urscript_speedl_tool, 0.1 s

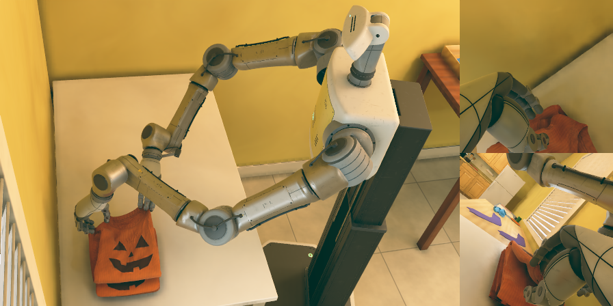R -86 1474 1132, -8 82 -56, 4 -56 -83, 32, tips 15 27 134, 24 75 135, 7 75 135, -11 76 132. L -234 1458 1038, 30 95 8, 92 -31 22, 32, tips 15 -26 134, 25 -75 135, 6 -75 135, -11 -75 132. Base. Camera 2365, 9 72 68, 99 -12 0

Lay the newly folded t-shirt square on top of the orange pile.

speedl(in_tool([0.014, -0.011, -0.061, 0.00, 0.00, 0.00]), a=5) # right
rq_move(176) # right
set_thumb([0.000, 0.000, 0.000]) # right
set_index([0.000, 0.000, 0.000]) # right
set_middle([0.000, 0.000, 0.000]) # right
set_ring([0.000, 0.000, 0.000]) # right
speedl(in_tool([-0.088, 0.025, -0.049, -0.19, 0.10, -0.34]), a=5) # left
rq_move(175) # left
set_thumb([0.000, 0.000, 0.000]) # left
set_index([0.000, 0.000, 0.000]) # left
set_middle([0.000, 0.000, 0.000]) # left
set_ring([0.000, 0.000, 0.000]) # left
set_base([0.000, 0.000, 0.00])
